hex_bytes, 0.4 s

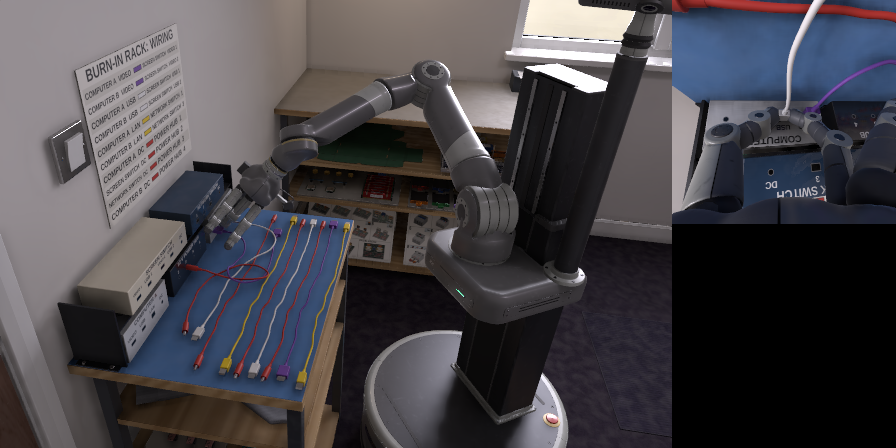R -259 718 1181, -67 74 -5, -4 -11 -99, 8, tips 0 -17 174, 30 126 156, 0 14 177, -30 126 155. Base. Camera 756, 1 52 85, 100 -3 0

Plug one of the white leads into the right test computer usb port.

86480A77B800800800FFF80080080080080080080080080080080080080A800802
